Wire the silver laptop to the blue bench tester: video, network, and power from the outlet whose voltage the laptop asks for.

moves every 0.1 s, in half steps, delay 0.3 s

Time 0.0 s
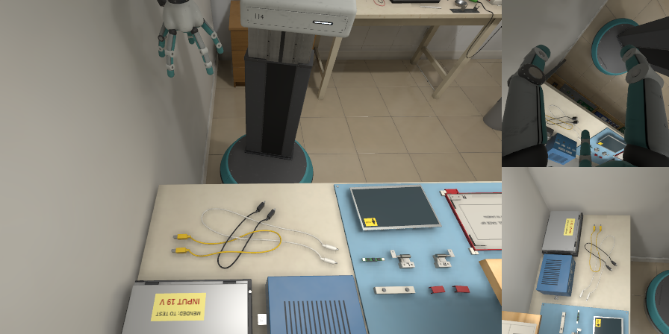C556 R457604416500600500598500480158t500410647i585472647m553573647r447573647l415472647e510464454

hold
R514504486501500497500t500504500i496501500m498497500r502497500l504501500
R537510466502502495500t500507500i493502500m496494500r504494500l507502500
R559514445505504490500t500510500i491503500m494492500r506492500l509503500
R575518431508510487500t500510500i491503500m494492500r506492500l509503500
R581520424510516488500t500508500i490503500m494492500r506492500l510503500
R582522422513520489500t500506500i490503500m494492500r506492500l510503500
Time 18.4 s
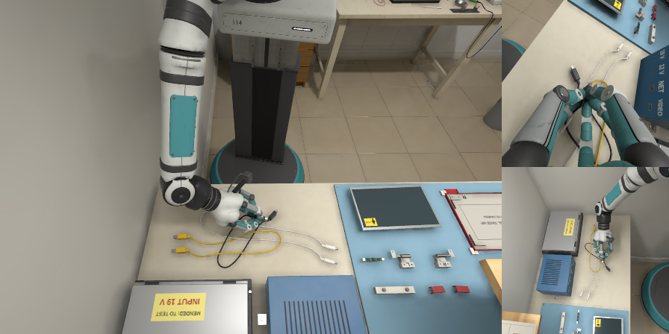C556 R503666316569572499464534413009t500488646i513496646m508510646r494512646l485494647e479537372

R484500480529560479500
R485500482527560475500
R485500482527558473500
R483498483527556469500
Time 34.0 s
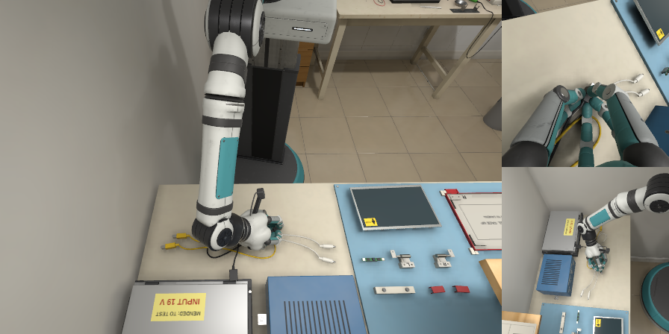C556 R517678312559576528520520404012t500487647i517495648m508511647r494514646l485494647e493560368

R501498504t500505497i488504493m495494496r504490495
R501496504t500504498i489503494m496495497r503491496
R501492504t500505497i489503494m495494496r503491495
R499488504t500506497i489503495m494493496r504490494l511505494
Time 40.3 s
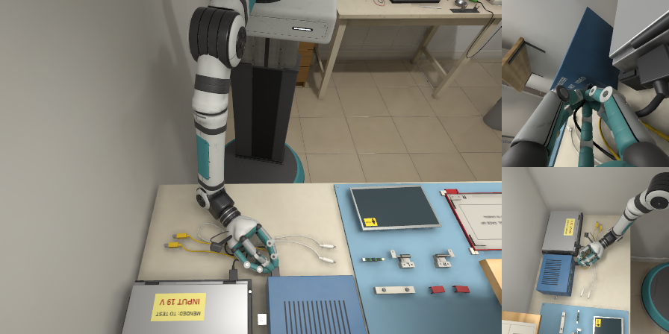C556 R513669286565514426522590536009t500488646i510497645m508510646r495513647l488494647e483567371

R501502502501508502500t500525481i469510472m479472470r519468469l535514468
R503504501501512502500i469510472m479472470
R503504501501512502500
R499502498i471509474r518468469
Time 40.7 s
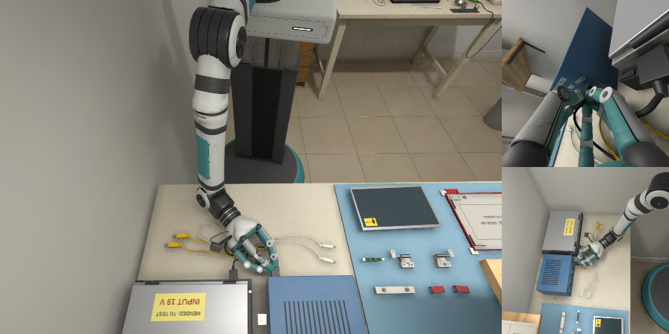C556 R513670286565514425523590536008t500489646i509497645m507509646r495512647l489494647e484567371

R501500496l534515469
R499500492t500523483
R498498490t500522484i473508476m480473472r517468470l533514470
R498498488t500520486i476507480m481475475r515471474l531513474
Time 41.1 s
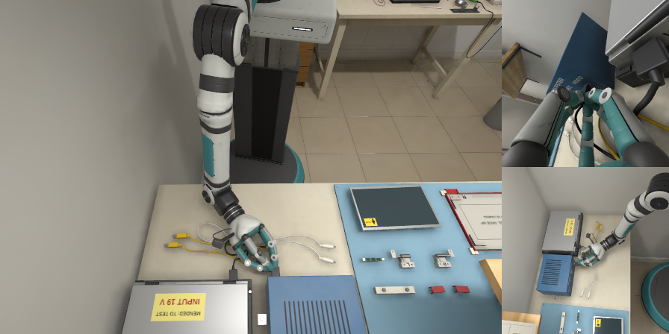C556 R513670285559515421524591535006t500491645i506499643m507509646r497512646l490494646e485566370

R499498485r516470474
R500498483t500521485i475507478m480474473r516469472l532514472
R500496483i474507477r516469471l532514471
R500496483t500522484m479473472r517468470l533515470
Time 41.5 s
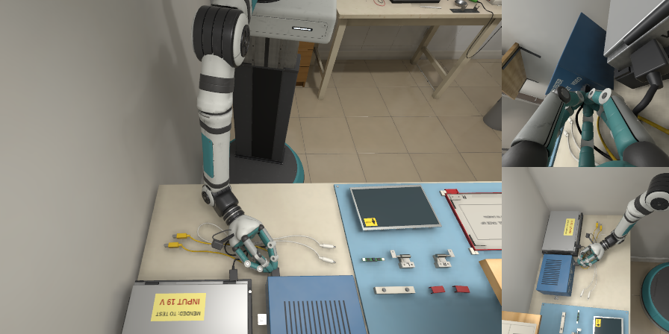C556 R513671285559515421524590535006t500491644i506499642m507509646r497512646l490494646e485567370

R500496481t500523483i473508476m479472471r517468469l534515469
R498496477
R499496475
R499496475t500519487i477506481m482475476r515470474l530513474
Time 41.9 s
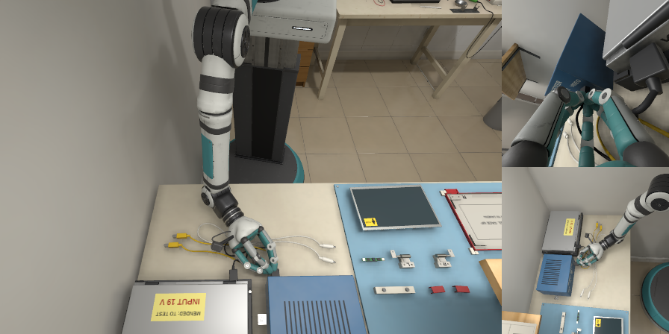C556 R513671284559515421524590536006t500491644i505499642m507509646r497512646l490494646e485567371

Rt500515490i482505486m484479481r513474480l526512480
Rt500512493i487503491m488483486r510478485l521510485
Rt500509494i490502493m490486489r508481488l518509488
R499496479t500506496i494501496m492489492r506485491l514507491
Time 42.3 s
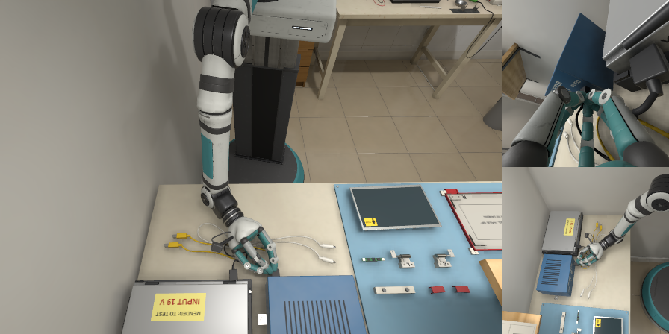C556 R513671284560515421524590536006t500492644i505500642m507509646r497513646l490494646e485568371

R500496494t500502499i499499500m496494496r502490495l508505495
R500496506
R500496511
Ri498500499m495494496r503491496l508505495
Rt500500499i502499500m498498498r500495497l503504497
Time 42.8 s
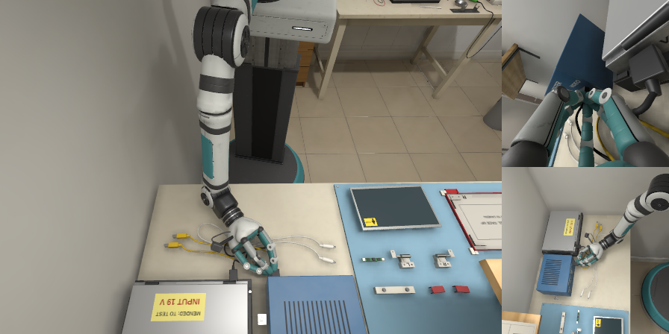C556 R512671284559515421524590536008t500490645i507498643m508510646r495513647l489494647e485567371

R499496504t500492500i510496502m503505499r494502499l494501499
R499496504503500503500t500487501i515495503m506510500r491507500l489498500
R498496505506500506500t500488501i515495503m506510501r490508501l488498500
R496498508508500505500i513496502m507511502r490508502
